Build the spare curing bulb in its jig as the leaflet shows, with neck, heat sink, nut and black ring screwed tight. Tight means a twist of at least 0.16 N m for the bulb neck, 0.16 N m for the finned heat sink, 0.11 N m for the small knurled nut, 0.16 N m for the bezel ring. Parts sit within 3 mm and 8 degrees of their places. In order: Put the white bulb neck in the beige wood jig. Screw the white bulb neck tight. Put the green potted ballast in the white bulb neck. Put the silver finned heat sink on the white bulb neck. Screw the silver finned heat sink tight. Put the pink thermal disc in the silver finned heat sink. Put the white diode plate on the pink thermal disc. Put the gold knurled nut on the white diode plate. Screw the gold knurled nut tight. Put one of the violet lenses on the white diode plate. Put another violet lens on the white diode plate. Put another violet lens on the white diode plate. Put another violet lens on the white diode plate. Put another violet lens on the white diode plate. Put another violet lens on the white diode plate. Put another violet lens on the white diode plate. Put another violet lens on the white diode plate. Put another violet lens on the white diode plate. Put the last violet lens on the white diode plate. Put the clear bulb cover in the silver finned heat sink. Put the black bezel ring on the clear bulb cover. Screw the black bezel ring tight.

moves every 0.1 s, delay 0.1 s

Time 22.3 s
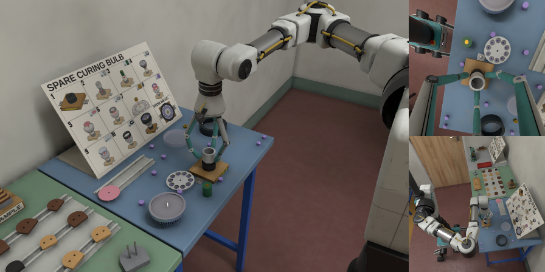C534 R507643436500600500420500560045t500471699i525515699m475514699e583563487

R500499499500430500500
R500499499500429500500
R501499499500429500500e502500501
R500499499500429500500
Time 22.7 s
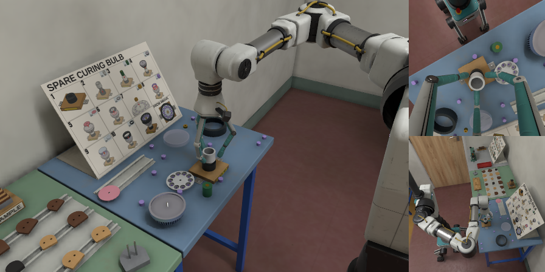C534 R507643436500600499402500480045t500471699i525515699m475514699e583563487

R500498498500430500500
R500498498500430500500e502500501
R501499498500429500500
R501499499501429500500
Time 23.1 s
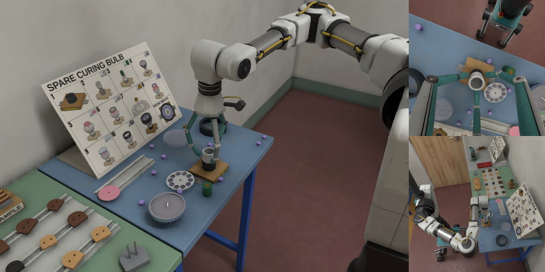C534 R507643436500600499450500413045t500471699i525515699m475514699e583562486

R501499499501429500500e502500501
R500499499500430500500
R500499499500430500500e501498500
R500499498500429500500
